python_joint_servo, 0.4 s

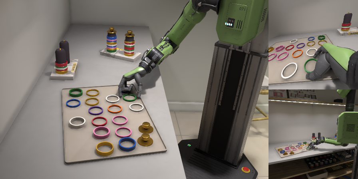R joints -17 33 123 -57 97, 466 -296 818, 57 36 -74, 53 -85 0, 43, tips 15 7 125, 15 87 125, 6 43 74, -10 40 66. Torso joints 657. Base. Camera 1401 349 1450, -74 -49 -47, -57 82 5
arm.servo_j([-0.294, 0.577, 2.154, -1.002, 1.698])
arm.gripper.move(0.043)
arm.move_thumb(0.015, 0.007, 0.125)
arm.move_index(0.015, 0.087, 0.125)
arm.move_middle(0.006, 0.043, 0.074)
arm.move_ring(-0.010, 0.040, 0.066)
torso.move(0.657)
base.move(0.000, 0.000, 0.000)

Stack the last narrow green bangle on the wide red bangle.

arm.servo_j([-0.294, 0.578, 2.154, -1.003, 1.698])
arm.gripper.move(0.034)
arm.move_thumb(0.016, 0.011, 0.125)
arm.move_index(0.015, 0.077, 0.125)
